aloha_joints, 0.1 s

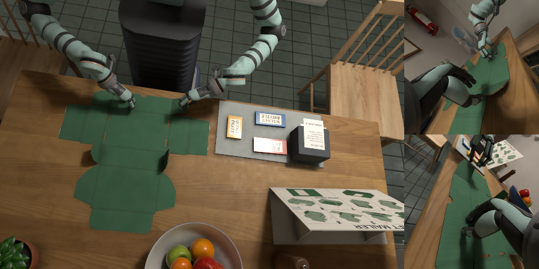R joints 31 41 -45 112 65 -66 13, 402 -78 15, 1 3 -100, 48 88 3, 15, tips 13 26 104, 18 53 105, 3 54 105. L joints 6 39 -18 119 82 -54 -21, 396 140 61, 21 -35 -91, -48 78 -41, 28, tips 14 -20 104, 18 -60 105, 3 -61 105. Torso joints 233. Base. Camera 849 133 977, -35 8 -93, -11 99 12
[0.100, 0.687, -0.311, 2.076, 1.437, -0.936, -0.372, 0.34, 0.014, -0.020, 0.104, 0.018, -0.060, 0.105, 0.003, -0.061, 0.105, 0.533, 0.709, -0.792, 1.960, 1.140, -1.160, 0.234, 0.19, 0.013, 0.026, 0.104, 0.018, 0.053, 0.105, 0.003, 0.054, 0.105, 0.233, 0.000, 0.000, 0.000]

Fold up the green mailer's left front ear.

[0.086, 0.668, -0.323, 2.010, 1.472, -0.887, -0.490, 0.49, 0.013, -0.013, 0.104, 0.018, -0.066, 0.105, 0.003, -0.065, 0.105, 0.517, 0.701, -0.795, 1.939, 1.123, -1.129, 0.205, 0.21, 0.014, 0.025, 0.105, 0.018, 0.053, 0.105, 0.003, 0.054, 0.105, 0.232, 0.000, 0.000, 0.000]
